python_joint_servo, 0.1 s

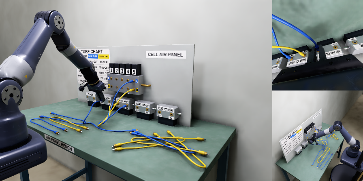R joints -19 50 74 -16 31 30, 654 173 94, 45 1 -89, -2 100 0, 12. Torso joints 548. Base. Camera -146 -756 390, 76 62 -20, 63 -77 -1
arm.servo_j([-0.334, 0.876, 1.297, -0.279, 0.534, 0.525])
arm.gripper.move(0.012)
torso.move(0.548)
base.move(0.000, 0.000, 0.000)

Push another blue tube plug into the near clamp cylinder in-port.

arm.servo_j([-0.328, 0.924, 1.259, -0.282, 0.519, 0.526])
arm.gripper.move(0.000)
